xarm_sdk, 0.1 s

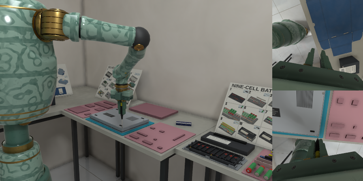R 390 -317 121, 2 0 -100, 0 -100 0, 12. L 264 386 199, 1 0 -100, 76 64 1, 22. Base. Camera -633 -884 506, 88 42 -22, 43 -90 1
right.set_servo_cartesian([390.2, -317.5, 120.8, 179.9, -1.3, -0.1])
right.set_gripper_position(94)
left.set_servo_cartesian([264.2, 386.3, 199.1, 179.7, 0.2, 130.2])
left.set_gripper_position(172)
base.move(0.0, 0.0, 0.0)

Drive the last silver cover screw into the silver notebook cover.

right.set_servo_cartesian([390.1, -316.7, 119.4, 179.9, -1.3, 30.4])
right.set_gripper_position(3)
left.set_servo_cartesian([264.5, 386.4, 199.2, 179.7, 0.2, 130.2])
base.move(0.0, 0.1, 0.0)
